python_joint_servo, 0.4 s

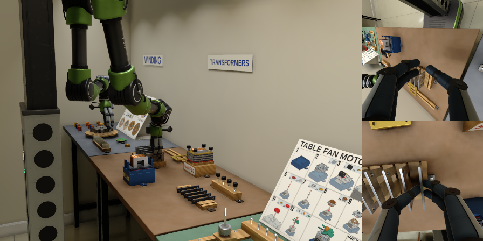R joints -44 13 65 35 -54 119, 404 160 887, 0 0 -100, 0 -100 0, 1, tips 0 -10 146, 12 8 147, -12 8 147. L joints 59 -10 108 0 -98 -149, 244 402 991, 0 -64 -77, 0 77 -64, 13, tips 0 16 145, 12 -14 146, -12 -14 146. Torso joints 833. Base. Camera -216 -1375 1340, 44 88 -17, 90 -44 2
right.servo_j([-0.765, 0.223, 1.143, 0.608, -0.936, 2.075])
right.gripper.move(0.001)
right.move_thumb(0.000, -0.010, 0.146)
right.move_index(0.012, 0.008, 0.147)
right.move_middle(-0.012, 0.008, 0.147)
left.servo_j([1.028, -0.179, 1.888, 0.000, -1.708, -2.598])
left.gripper.move(0.013)
left.move_thumb(0.000, 0.016, 0.145)
left.move_index(0.012, -0.014, 0.146)
left.move_middle(-0.012, -0.014, 0.146)
torso.move(0.833)
base.move(0.000, 0.000, 0.000)

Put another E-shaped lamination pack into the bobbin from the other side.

right.servo_j([-0.764, 0.191, 1.311, 0.559, -1.050, 2.163])
right.gripper.move(0.000)
right.move_thumb(0.000, 0.022, 0.124)
right.move_index(0.012, -0.017, 0.133)
right.move_middle(-0.012, -0.019, 0.132)
left.servo_j([1.028, -0.179, 1.889, 0.000, -1.708, -2.599])
left.move_thumb(0.000, 0.015, 0.145)
left.move_index(0.012, -0.013, 0.146)
left.move_middle(-0.012, -0.015, 0.147)
